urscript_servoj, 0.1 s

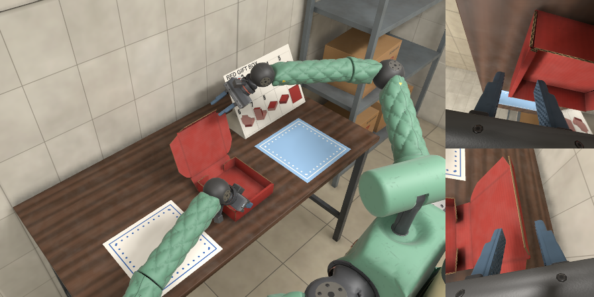R joints 114 47 -98 106 -77 43 -42, 825 -70 287, 46 64 -62, 81 0 59, 40. L joints 79 55 -73 134 100 -61 -14, 554 60 80, 0 -65 -76, 100 0 0, 40. Torso joints 459. Base. Camera -81 777 1214, 53 -51 -68, -70 -72 0
servoj([1.9972, 0.8159, -1.7126, 1.8536, -1.3396, 0.7459, -0.7415]) # right
rq_move(162) # right
servoj([1.3763, 0.9615, -1.2666, 2.3334, 1.7430, -1.0647, -0.2456]) # left
rq_move(162) # left
set_torso([0.459])
set_base([0.000, 0.000, 0.0000])

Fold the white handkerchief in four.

servoj([2.0209, 0.8051, -1.7313, 1.8740, -1.3659, 0.7717, -0.6838]) # right
servoj([1.3899, 0.9768, -1.2633, 2.3282, 1.7579, -1.0987, -0.2616]) # left
set_base([0.000, 0.000, -0.0003])
